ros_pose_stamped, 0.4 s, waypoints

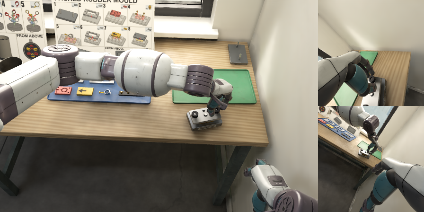R 738 199 176, 0 0 -100, 14 99 0, 119, tips 21 -14 152, 30 130 154, 6 130 155. L 719 574 67, 1 -2 -100, -71 -70 1, 29, tips 22 -33 153, 34 -83 154, 9 -83 155. Base. Camera 475 -55 916, 3 61 -79, 100 -4 1
right_pose: {position: {x: 0.7381, y: 0.1987, z: 0.1759}, orientation: {x: -0.068, y: -0.998, z: 0.000, w: 0.001}}
right_gripper: {position: 0.1190}
right_thumb: {thumb_x: 0.0213, thumb_y: -0.0136, thumb_z: 0.1519}
right_index: {index_x: 0.0299, index_y: 0.1296, index_z: 0.1536}
right_middle: {middle_x: 0.0058, middle_y: 0.1303, middle_z: 0.1545}
left_pose: {position: {x: 0.7187, y: 0.5743, z: 0.0672}, orientation: {x: 0.922, y: -0.387, z: 0.007, w: 0.006}}
left_gripper: {position: 0.0288}
left_thumb: {thumb_x: 0.0217, thumb_y: -0.0335, thumb_z: 0.1530}
left_index: {index_x: 0.0339, index_y: -0.0826, index_z: 0.1543}
left_middle: {middle_x: 0.0091, middle_y: -0.0828, middle_z: 0.1546}
base: {forward: 0.0000, left: 0.0000, turn_left: 0.000}

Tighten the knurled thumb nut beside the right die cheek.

right_pose: {position: {x: 0.7384, y: 0.1987, z: 0.1757}, orientation: {x: -0.068, y: -0.998, z: 0.000, w: 0.001}}
right_thumb: {thumb_x: 0.0212, thumb_y: -0.0135, thumb_z: 0.1519}
right_index: {index_x: 0.0300, index_y: 0.1295, index_z: 0.1536}
right_middle: {middle_x: 0.0057, middle_y: 0.1302, middle_z: 0.1545}
left_pose: {position: {x: 0.7201, y: 0.5731, z: 0.0669}, orientation: {x: 1.000, y: -0.025, z: 0.004, w: -0.004}}
left_gripper: {position: 0.0184}
left_thumb: {thumb_x: 0.0217, thumb_y: -0.0384, thumb_z: 0.1530}
left_index: {index_x: 0.0339, index_y: -0.0776, index_z: 0.1543}
left_middle: {middle_x: 0.0092, middle_y: -0.0756, middle_z: 0.1547}
base: {forward: 0.0001, left: -0.0001, turn_left: 0.000}
